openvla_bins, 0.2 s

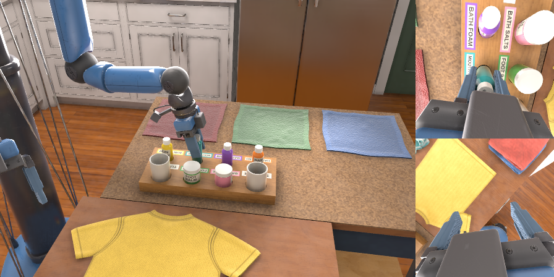R -356 131 698, 29 92 25, -74 39 -55, 94. L -30 32 1125, 25 83 49, -26 55 -80, 31. Base. Camera 1541, -1 -82 -57

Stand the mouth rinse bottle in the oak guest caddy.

128 128 128 128 128 128 255 128 131 131 128 128 128 77 128 128 128
